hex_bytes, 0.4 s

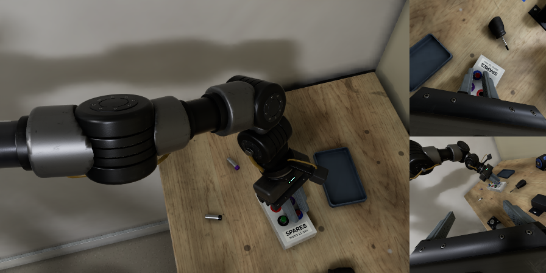R -34 637 -48, 8 30 95, 92 35 -19, 110. L 122 806 282, 33 88 -35, -73 0 -69, 21. Camera 855, -7 87 50, 100 8 0

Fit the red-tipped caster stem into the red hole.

8008008008008008000007FA80480C800800800FFF
